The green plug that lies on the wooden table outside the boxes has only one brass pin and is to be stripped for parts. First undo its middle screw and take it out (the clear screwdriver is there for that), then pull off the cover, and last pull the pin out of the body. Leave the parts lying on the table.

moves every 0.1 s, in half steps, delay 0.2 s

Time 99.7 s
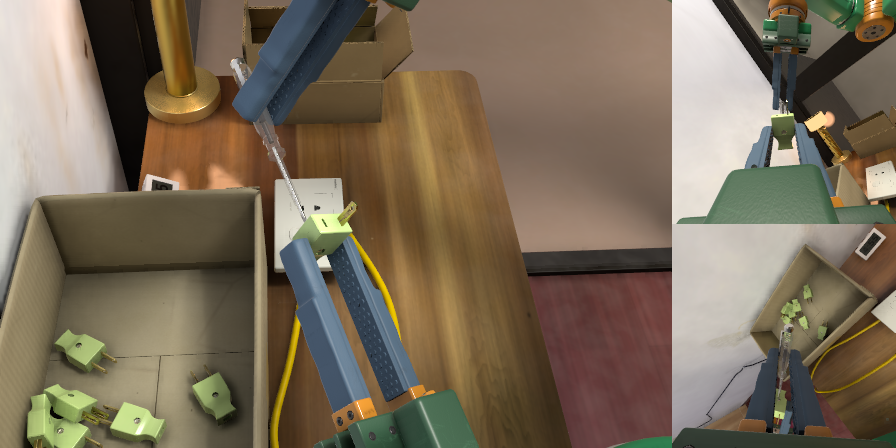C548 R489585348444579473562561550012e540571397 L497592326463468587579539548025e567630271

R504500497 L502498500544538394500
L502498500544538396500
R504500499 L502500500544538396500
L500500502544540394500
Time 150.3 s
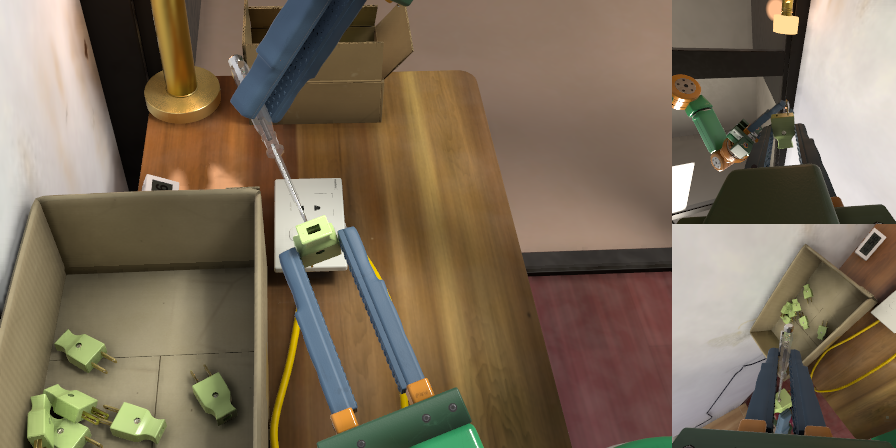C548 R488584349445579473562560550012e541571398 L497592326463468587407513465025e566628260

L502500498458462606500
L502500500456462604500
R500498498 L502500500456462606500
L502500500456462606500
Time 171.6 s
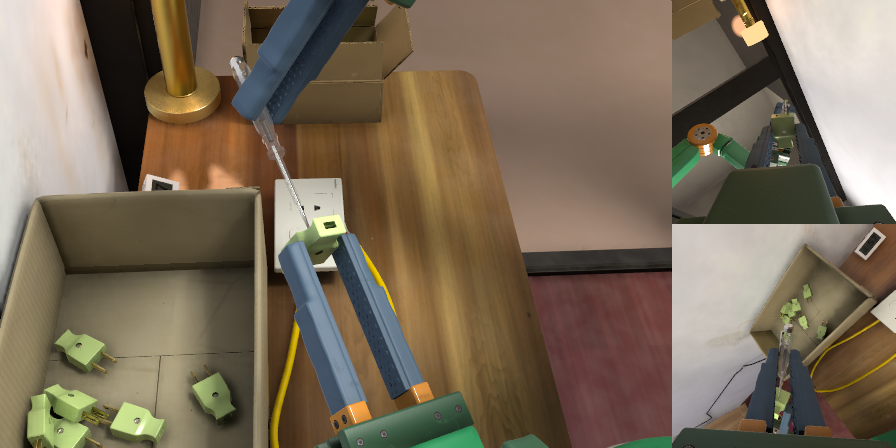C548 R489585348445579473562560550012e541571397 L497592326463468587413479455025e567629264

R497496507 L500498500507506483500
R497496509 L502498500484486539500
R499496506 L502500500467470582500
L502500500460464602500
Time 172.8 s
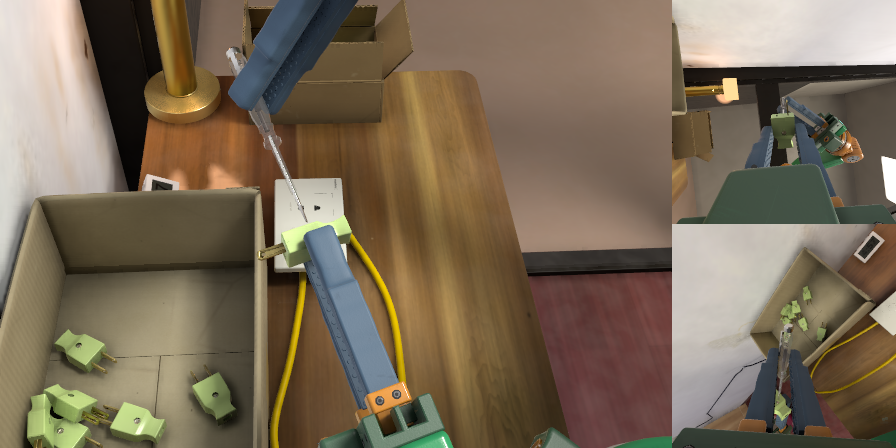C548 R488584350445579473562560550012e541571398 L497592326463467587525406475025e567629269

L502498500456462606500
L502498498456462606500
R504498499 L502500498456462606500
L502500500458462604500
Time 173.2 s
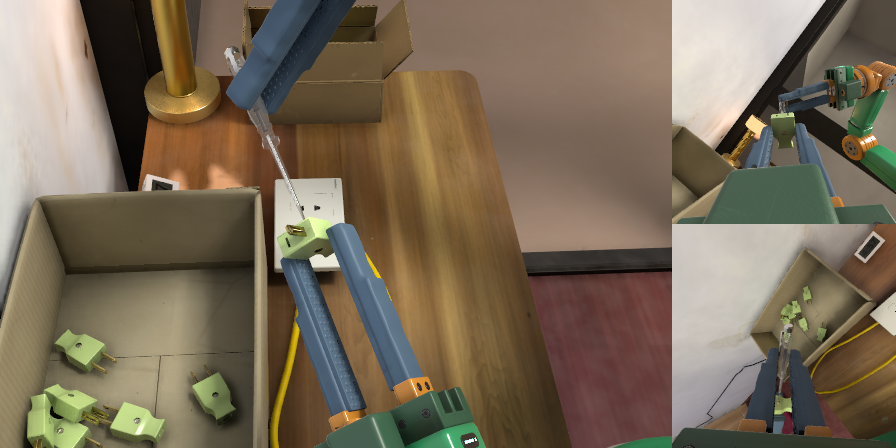C548 R488584350445579473562560550012e541571397 L497592326464468587581443513025e567629271

L502500500458462606500
L500500500456462606500
L500500498456462606500
L502498498456462606500
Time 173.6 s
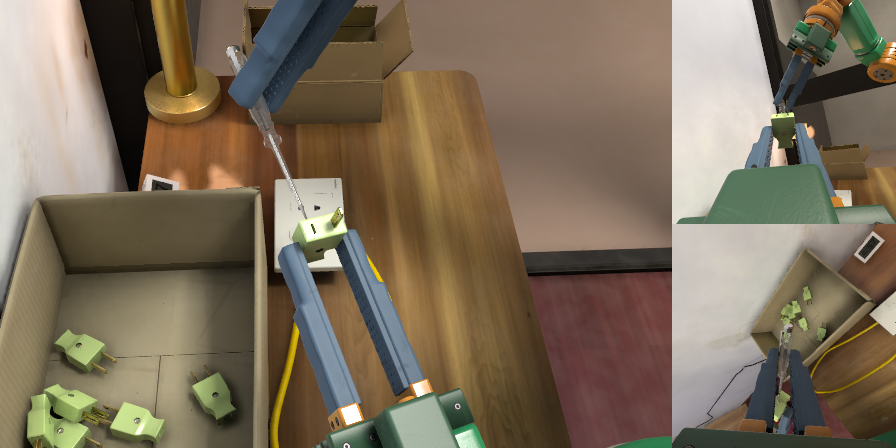C548 R488584350445579473562560550012e541571398 L497592326464468587587522544025e567629272

R502500500 L502498500458462606500
L502500500459462608500
L502500498461464599500
L502500498476476563500
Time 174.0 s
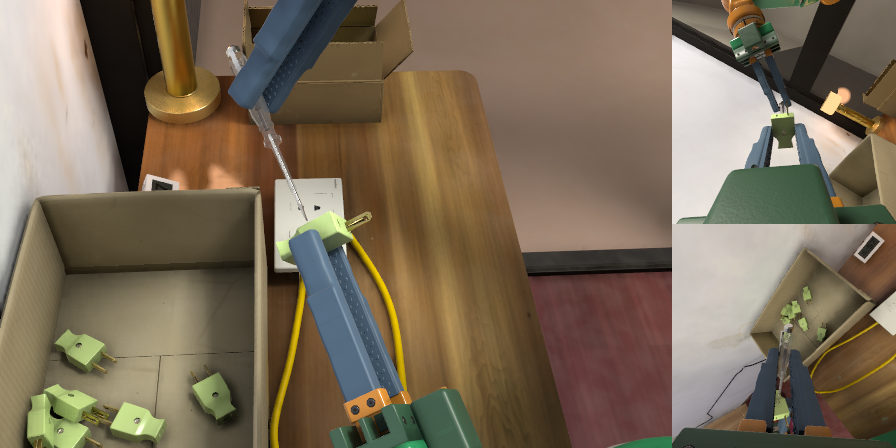C548 R488584350445579473562560550012e541571398 L497592326463468587528586543025e567629273

hold
hold
L502500500498500500500
hold
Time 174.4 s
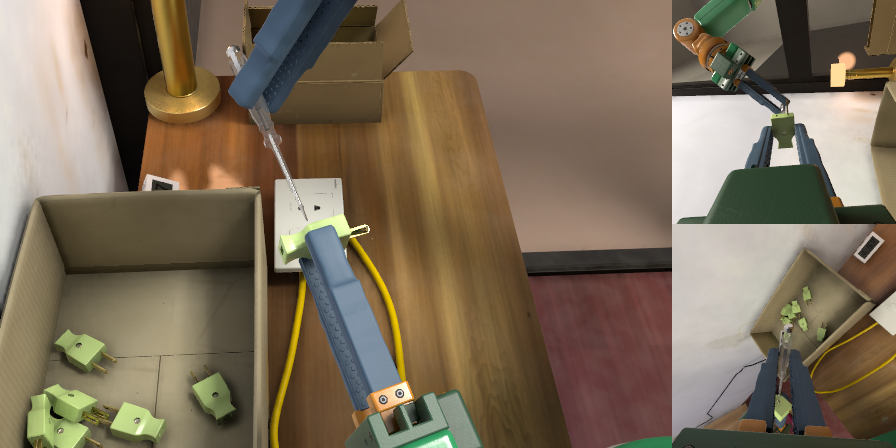C548 R488584350445579473562560550012e541571398 L497592326463467587489594531025e567630274

L502498498
R504500497
R505502493
R506504489 L502500500503502493500
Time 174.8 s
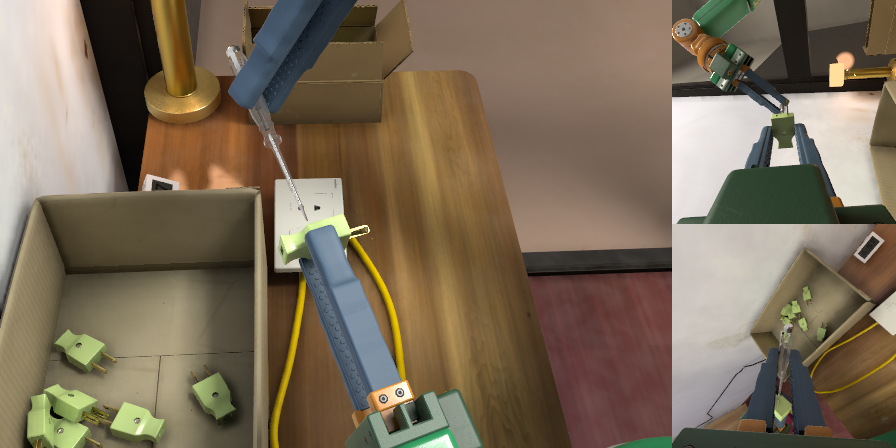C548 R488584350445579473562560550012e541571398 L497592326463468587488595530025e567629274

R504504489 L502500500519516456500
R503500493 L502498500535530417500
L502498500542538398500e496498501
L502500500542538396500
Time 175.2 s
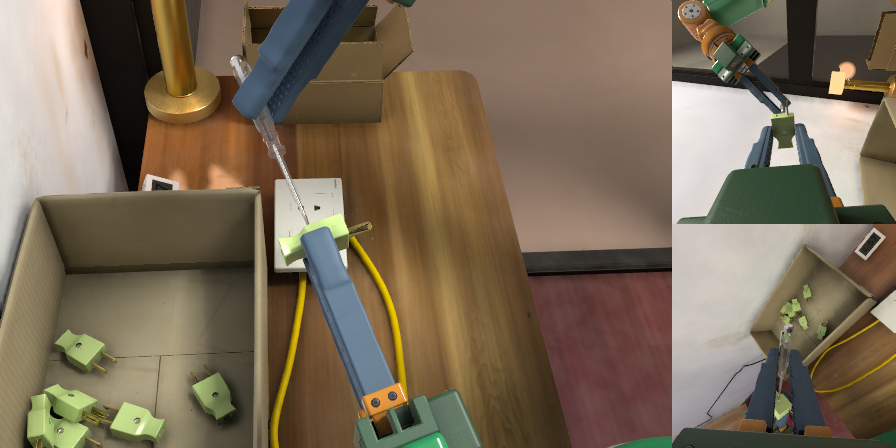C548 R489584348445579473562560550012e541571397 L497592326463467587521588542025e567630273

L500500500542538396500
L500500500542538394500
L502500500544538394500
L502498500544538394500
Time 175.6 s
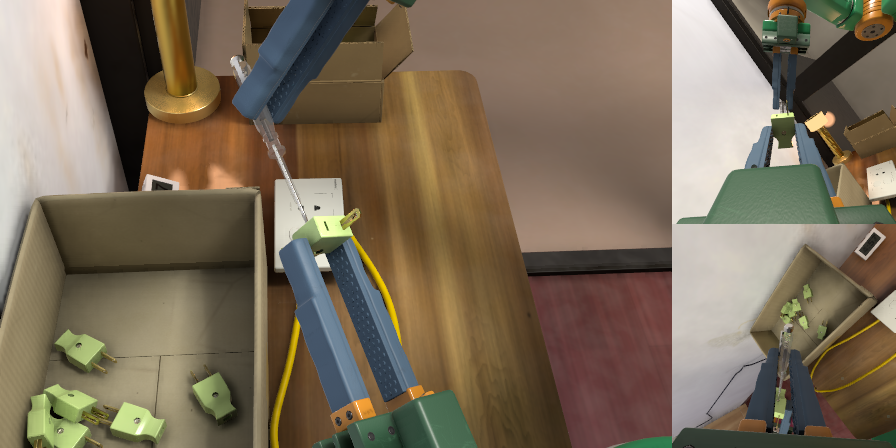C548 R489584348445579473562560550012e541571397 L497592326464468587579540548025e567629273

L502498500544538394500
R502500498 L502498500544538394500
L502500500544538394500
L502500500544540394500
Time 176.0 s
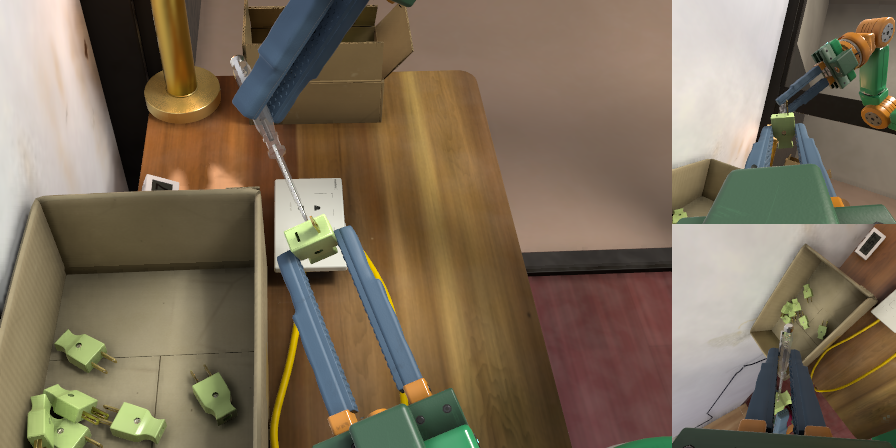C548 R489584348445579473562560550012e541571397 L497592326463468587588458522025e567629271

R502500498 L500498500544538396500
L500498500544538394500
L502498502544538394500
L502500502544538394500
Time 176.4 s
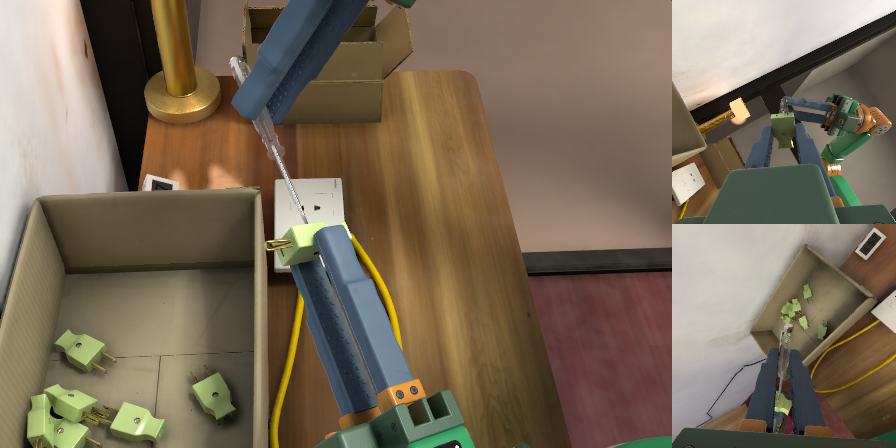C548 R489584348445579473562561550012e541571397 L497592326463468587532408479025e567629269

L502500502544538396500e497500496
L502498500544538396500
L500498500544538394500
L500498500544538394500
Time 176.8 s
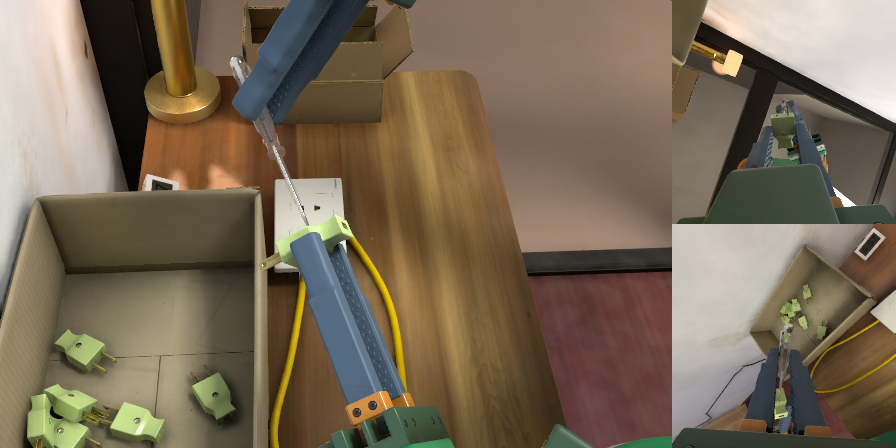C548 R489585348445579473562560551012e541571397 L497592326463467587444433451025e567629266

R504500497 L502500502544538396500
R504500499 L502500502541536402500
R500498502 L502500502524524437500
R499496506 L500498500505506483500
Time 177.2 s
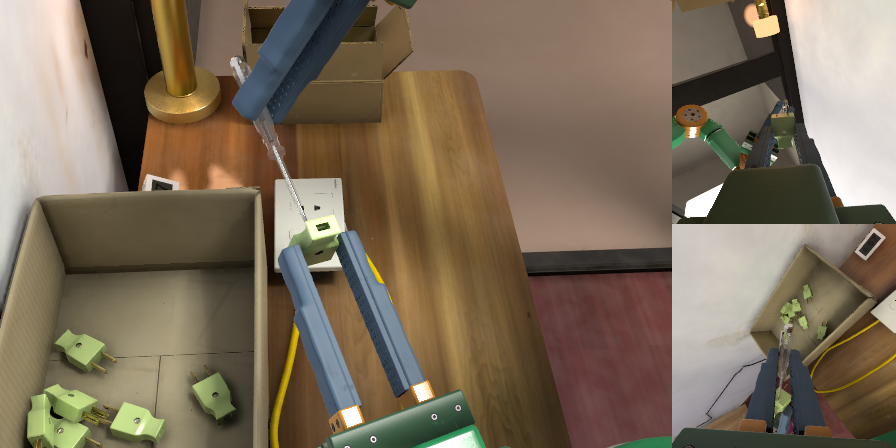C548 R489585348445579473562560550012e541571397 L497592326463467587408499461025e567629264

R497496509 L500498500484484539500
R499498506 L502498500467470584500
R500498502 L502500500460464602500
L502500498458462604500
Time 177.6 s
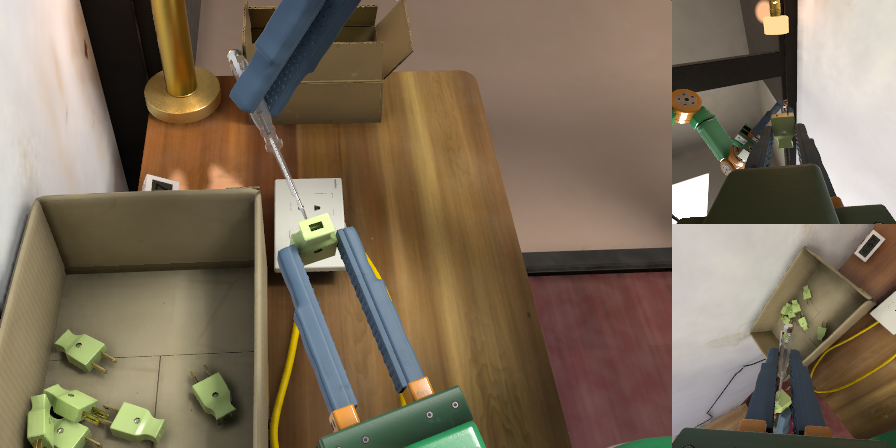C548 R488584350445579473562560550012e541571398 L497592326463468587409496459025e566629263

L502500498456462606500
L502498498456462606500
L502498500456462606500
L502500500456462606500
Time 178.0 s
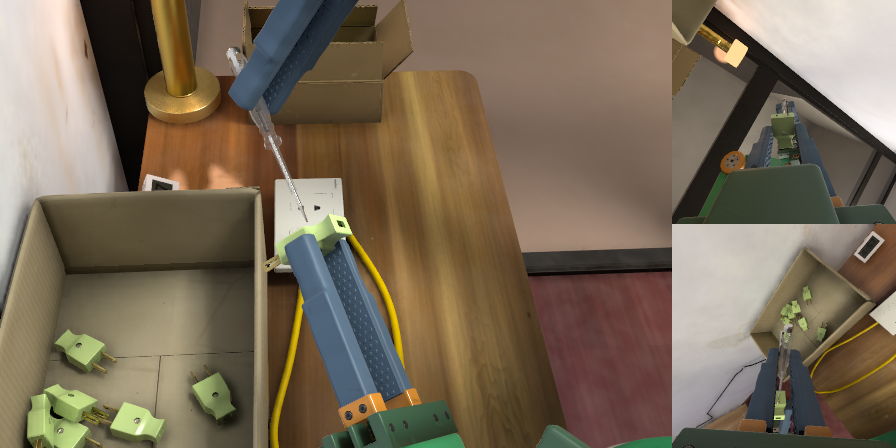C548 R488584350445579473562560550012e541571398 L497592326463467587455424452025e567629267

L502500500456464604500
R500498498 L500500498456462606500
L502500498456462606500
R502498500 L502500500458462604500
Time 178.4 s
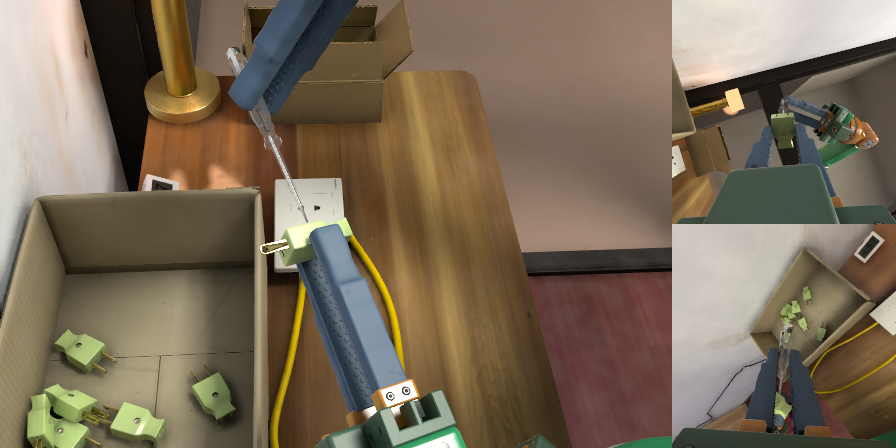C548 R488584350445579473562560550012e541571398 L497592326464467587545412486025e567629270

L502498500458462606500
L502498500456462606500
L502500498456462606500
L502500498458462606500
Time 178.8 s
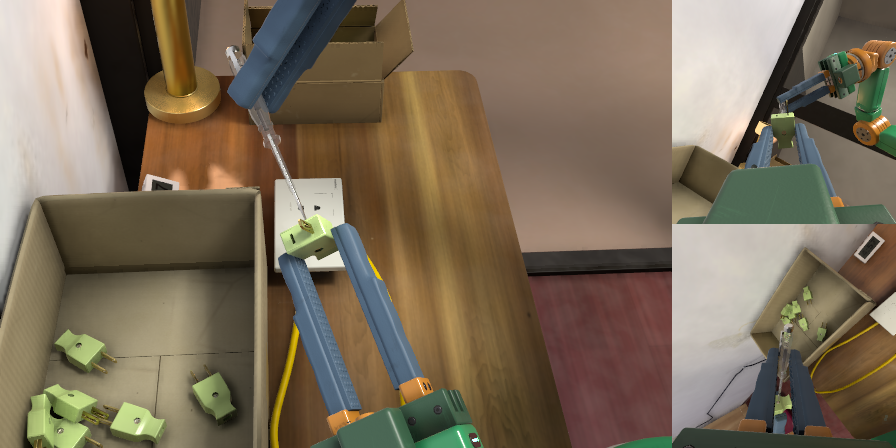C548 R488584350445579473562560550012e541571398 L497592326464468587592471527025e567630272

L500500498456462606500
L500500500456460606500
R504500499 L502498500458462606500
L502500500458462606500
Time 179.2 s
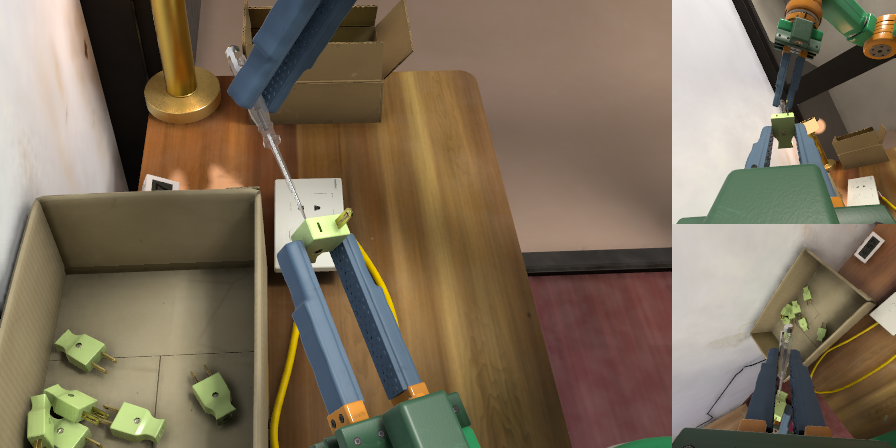C548 R488584350445579473562560550012e541571398 L497592326463468587571551549025e567629273

L502500498456462606500
L502500498459464598500
R502500498 L502498500476478563500
L502498500492492524500
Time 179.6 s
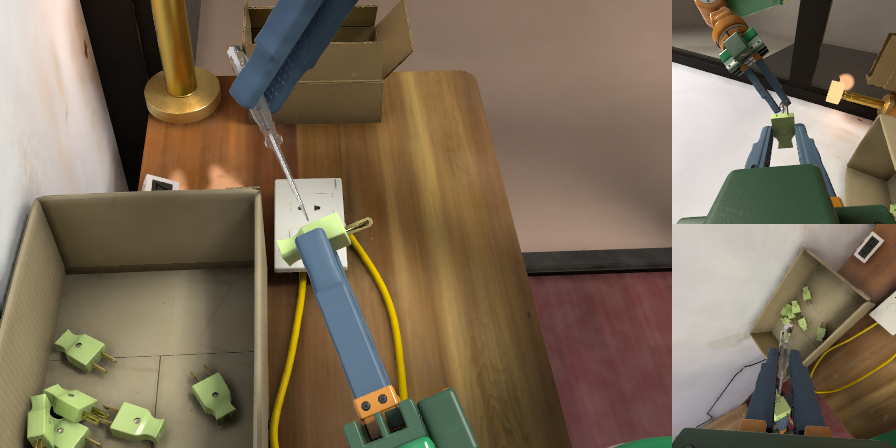C548 R488584350445579473562560550012e541571398 L497592326463468587508592537025e567630274

hold
hold
R505502493
R506504487 L502500498503502493500
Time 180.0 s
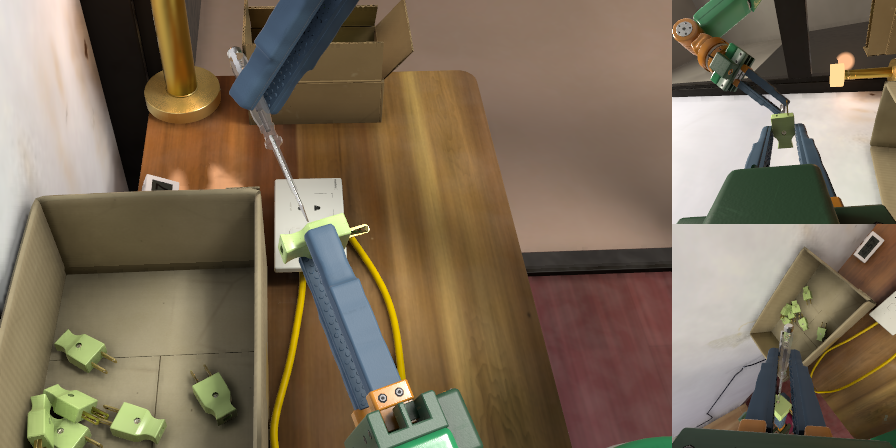C548 R488584350445579473562560550012e541571398 L497592326463468587489595530025e567630274

R504502489 L502500498517516457500
R503500493 L502500500533530418500e498498502
L502498500543536400500
L502498500544538396500
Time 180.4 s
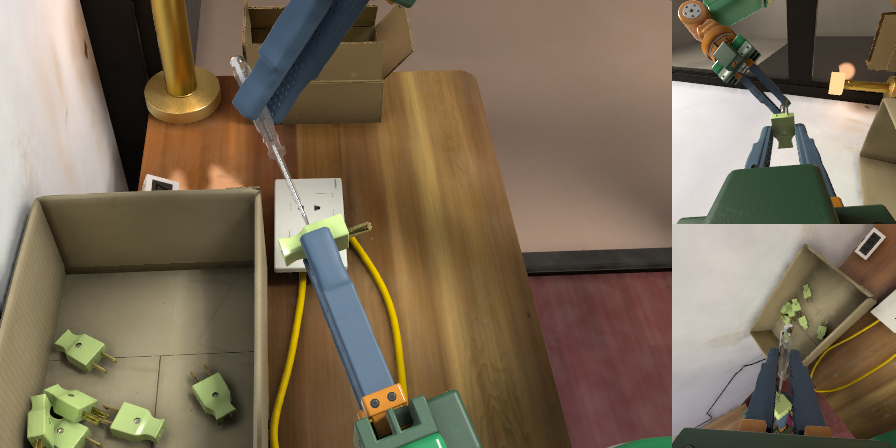C548 R489585348445579473562560550012e541571397 L497592326463468587512592538025e567630274

L500500502544538394500
L500500502542538394500
L502500500542538394500
L502498500544538394500
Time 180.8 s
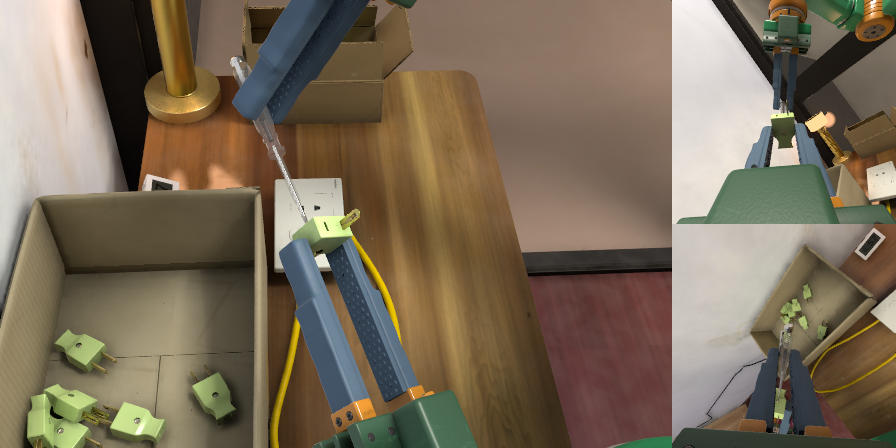C548 R489585348445579473562560550012e541571397 L497592326463467587583530546025e567629273

L502498502544538396500
L502498502544538396500
L500500502544540394500
L500500500544540394500
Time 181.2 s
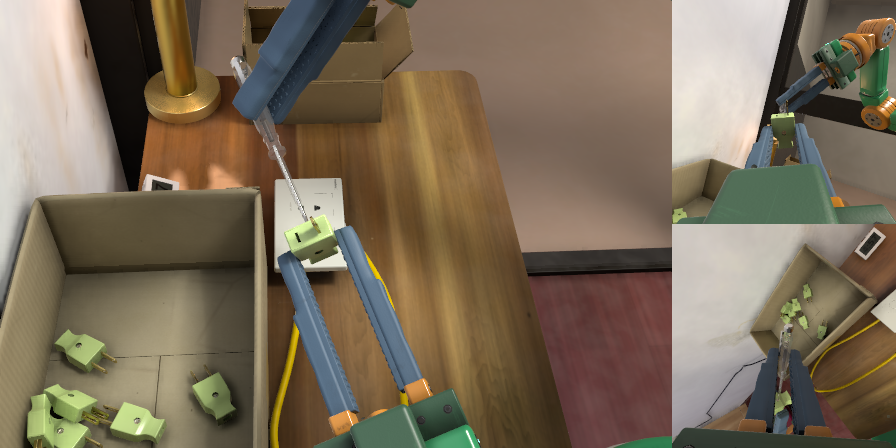C548 R489584348445579473562560550012e541571397 L497592326463467587588458522025e567630272

L502498500542538396500
R502500498 L502498502542538396500
L502498502544538396500
L502500502544538394500
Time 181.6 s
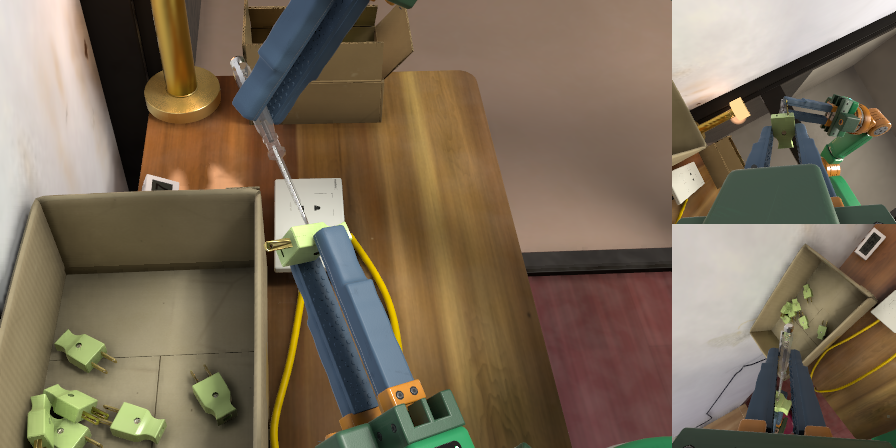C548 R489585348445579473562560550012e541571397 L497592326463468587532408479025e567629269

L502500500544538394500e497500494
L502498500544538394500
L500498502544538394500
L502498502544538394500
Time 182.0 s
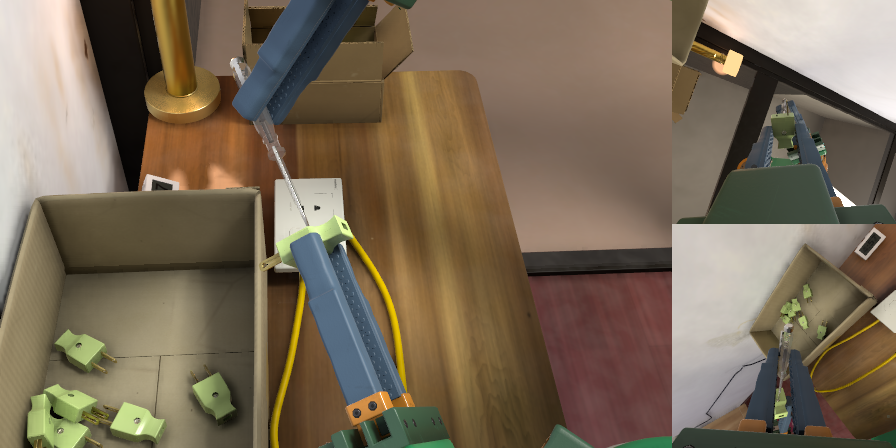C548 R489585348445579473562560550012e541571397 L497592326463468587452426452025e567629267

R504500497 L502500500544538394500
L502500500541536402500
R500498502 L500498502526522437500
R499496506 L500498502506506485500
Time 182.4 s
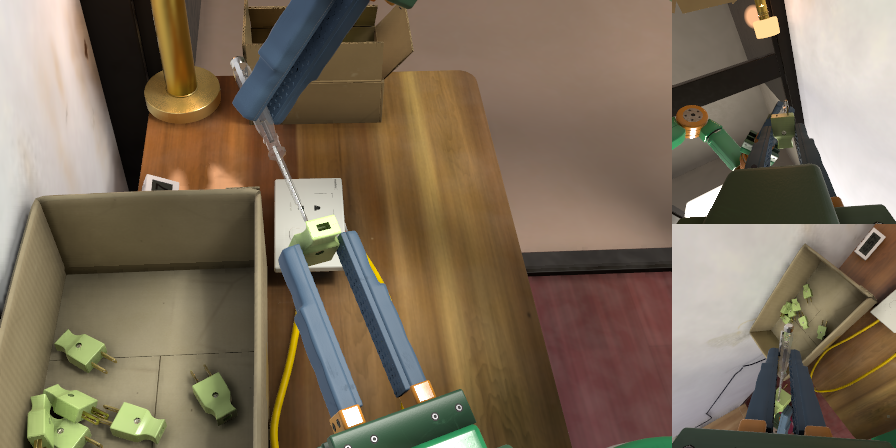C548 R489585348445579473562560550012e541571397 L497592326463468587408499461025e567629264

R497496509 L502500500484486539500
R499498506 L502500498467470584500
R500498502 L502500498458462604500
R500498500 L502498500458462604500
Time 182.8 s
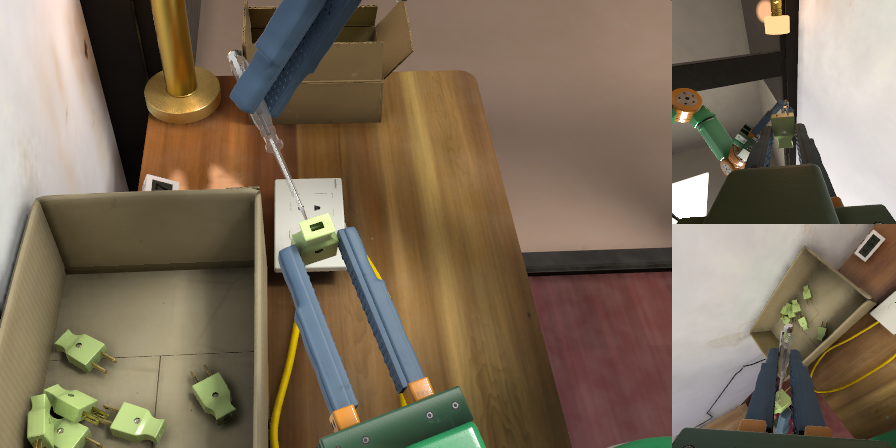C548 R488584350445579473562560550012e541571398 L497592326463468587409496460025e566629263

L502498500456462606500
L502498500456464604500
L500500498456462606500
L502500498458462606500
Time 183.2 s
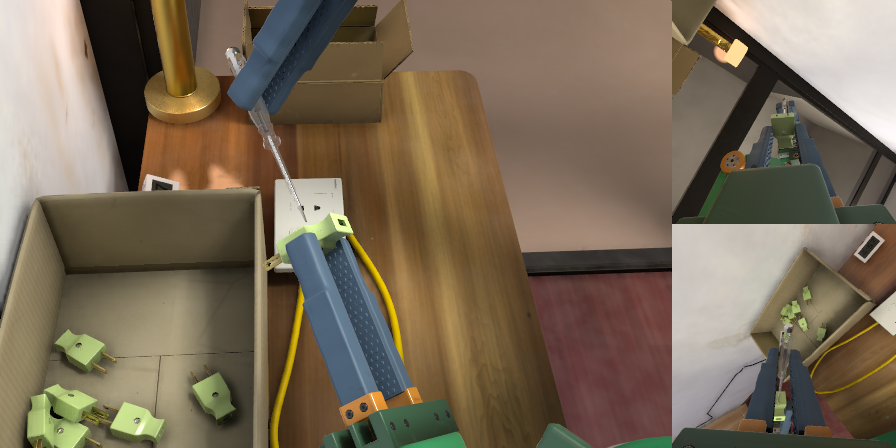C548 R488584350445579473562560550012e541571398 L497592326463467587455424453025e567629267

L502500500456462606500
L502500500456462604500
L502498498456462604500
R502498498 L500500498456462606500
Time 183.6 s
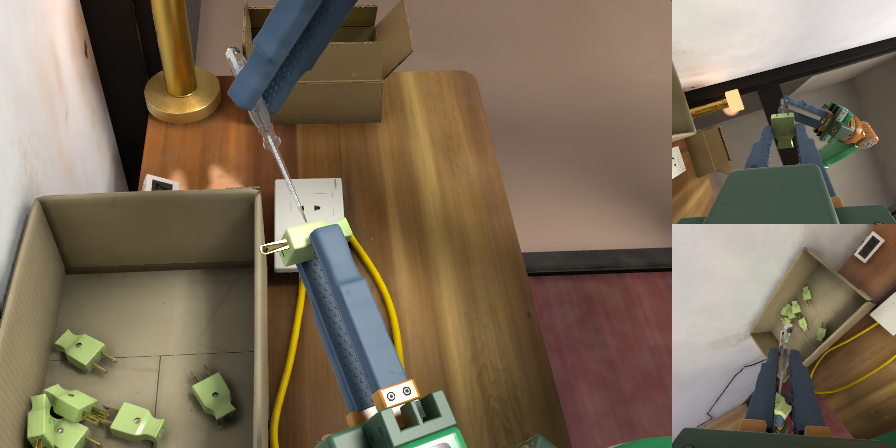C548 R488584350445579473562560550012e541571398 L497592326463467587544412486025e567630270

L500500500458462606500
R502498500 L502500500458462606500
L502500500456462604500
L502498498456462606500
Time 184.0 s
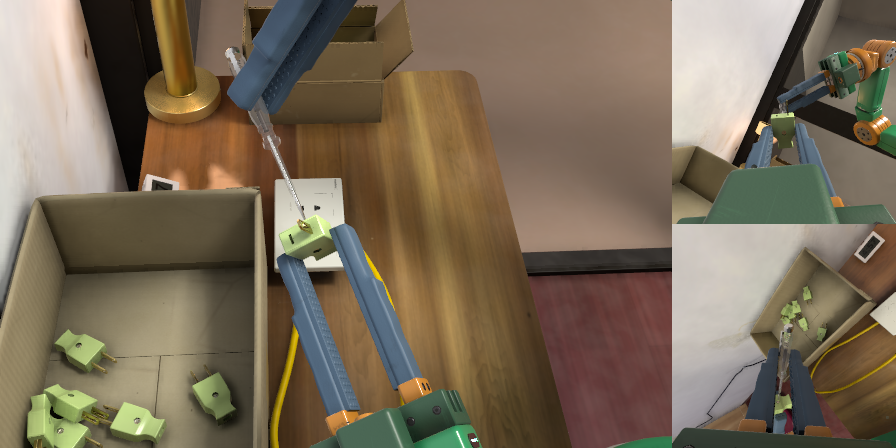C548 R488584350445579473562560550012e541571397 L497592326463467587589460523025e567630271

L502498498456462606500
L502500498458462606500
L502500500458462606500
R504500499 L502500500456462606500
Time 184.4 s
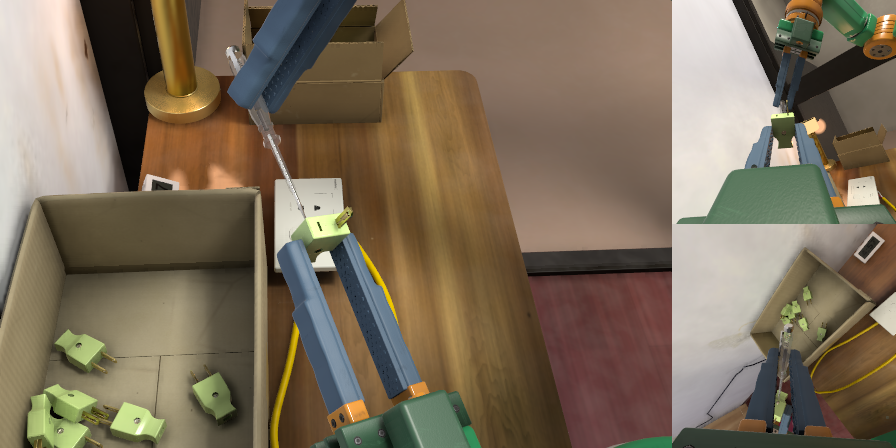C548 R488584350445579473562560550012e541571398 L497592326464468587571551549025e567630273

L502500500456462604500
L502498498459464600500
L502498498476476565500
hold
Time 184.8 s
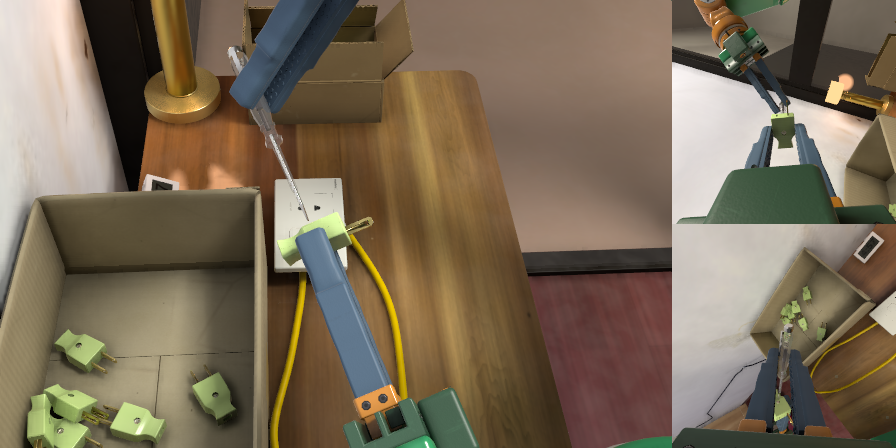C548 R488584350445579473562560550012e541571398 L497592326463468587509592537025e567630274

hold
L500500500500500500500
hold
R502500498
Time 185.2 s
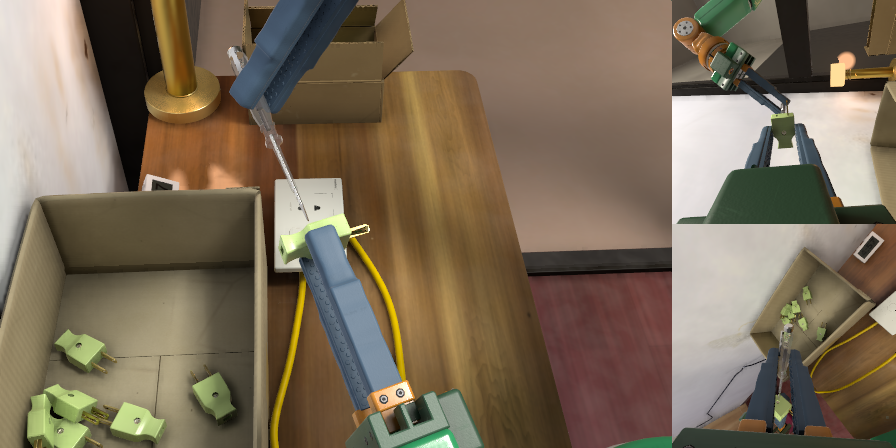C548 R488584350445579473562560550012e541571398 L497592326463467587489595531025e567630274

R505502491
R506504487 L504500497503504493500
R504502489 L504500497518516459500
L502498498532528420500e498498502
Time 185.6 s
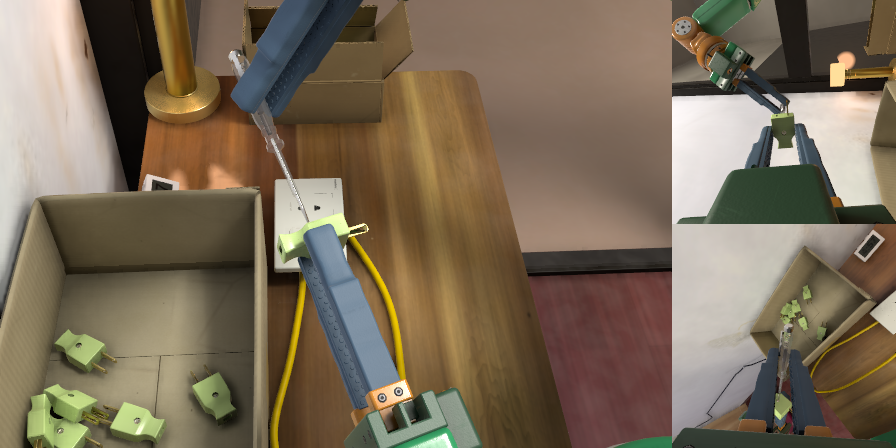C548 R489584349445579473562560550012e541571398 L497592326463468587489595531025e567630274

L500498500541536400500
L500500502542538398500
R504500497 L502500502542538398500
L502500500542536396500
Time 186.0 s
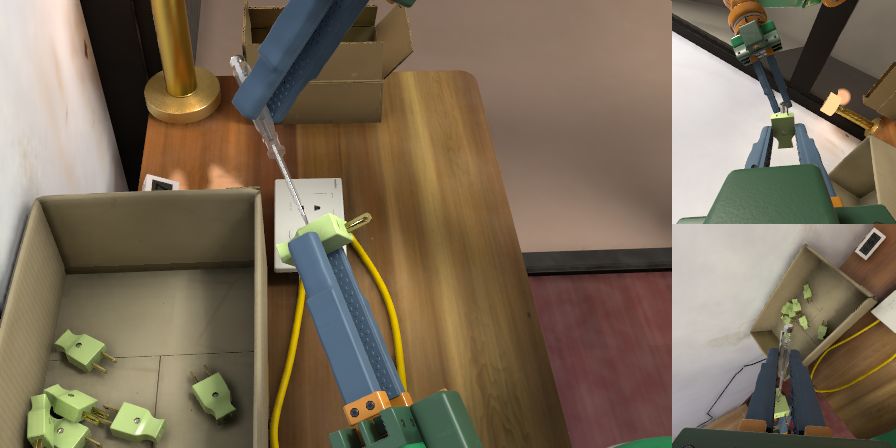C548 R489584348445579473562561550012e541571397 L497592326463467587549573548025e567629274

L502498500542536396500
L502498500542538398500
L500498502542538398500
L500500502542538398500
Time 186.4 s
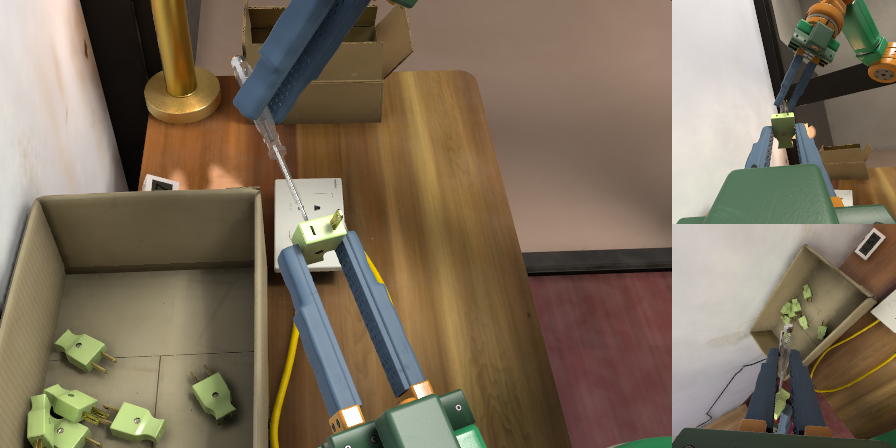C548 R489584348445579473562560550012e541571397 L497592326463467587593491536025e567630272

R501500496 L502500500542538398500
L502498500539536403500
L500498502525522439500
hold
